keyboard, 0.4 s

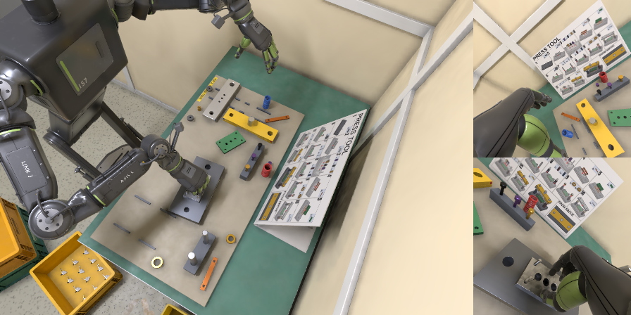R -73 905 373, 0 100 0, 93 0 -36, 14, tips 15 26 125, 15 68 125, 6 43 73, -10 41 66, -22 40 58. L 100 680 703, 0 100 0, -89 0 45, 96, tips 15 12 123, 21 -106 124, 4 -106 125, -13 -107 122, -28 -104 102. Base. Camera 972, 6 88 46, 100 -7 0

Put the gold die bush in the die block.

R> r10 s1 x1 little 1 -1 2
